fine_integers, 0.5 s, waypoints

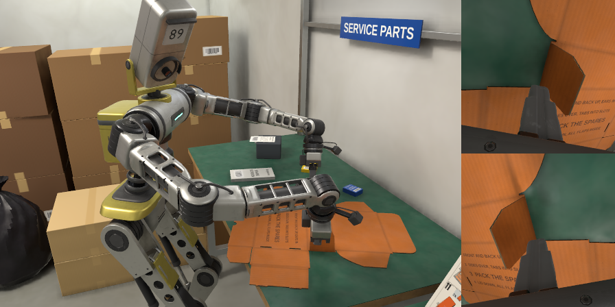R 549 -193 862, -2 39 -92, 5 -92 -39, 0. L 532 115 863, 2 -39 -92, 5 -92 39, 0. Base. Camera 521 -1092 1469, -20 91 -37, 98 21 -4
54935,-19283,86239,-27375,-700,148,0,53237,11519,86326,27371,765,167,0,0,0,0

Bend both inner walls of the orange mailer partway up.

48608,-30820,84103,-30179,-821,128,0,45798,22386,84202,30195,873,45,0,4,43,4
